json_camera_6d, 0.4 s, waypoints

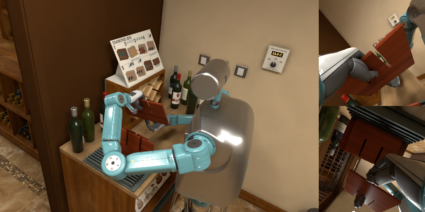R -70 78 1430, -52 -50 -69, -41 85 -31, 0, tips 14 41 124, 21 51 125, 5 49 125. L -89 0 1244, 24 53 81, -40 82 -42, 4, tips 15 -37 124, 20 -56 125, 5 -56 125. Base. Camera 1053, 10 -85 -52
{"right": {"position": [-0.070, 0.078, 1.430], "rotation": [-0.745, -0.123, 0.655, -0.415, 0.855, -0.311], "gripper": 0.000, "thumb": [0.014, 0.041, 0.124], "index": [0.021, 0.051, 0.125], "middle": [0.005, 0.049, 0.125]}, "left": {"position": [-0.089, 0.000, 1.244], "rotation": [0.886, 0.219, -0.409, -0.396, 0.817, -0.420], "gripper": 0.004, "thumb": [0.015, -0.037, 0.124], "index": [0.020, -0.056, 0.125], "middle": [0.005, -0.056, 0.125]}, "base": [0.000, 0.000, 0.000]}

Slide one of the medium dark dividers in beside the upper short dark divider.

{"right": {"position": [-0.037, 0.088, 1.404], "rotation": [-0.853, -0.166, 0.495, -0.362, 0.872, -0.330], "gripper": 0.000, "thumb": [0.014, 0.043, 0.123], "index": [0.021, 0.048, 0.124], "middle": [0.005, 0.048, 0.124]}, "left": {"position": [-0.089, -0.001, 1.243], "rotation": [0.886, 0.219, -0.409, -0.395, 0.817, -0.419], "gripper": 0.000, "thumb": [0.017, -0.056, 0.116], "index": [0.020, -0.043, 0.120], "middle": [0.005, -0.050, 0.122]}, "base": [0.000, 0.000, 0.000]}
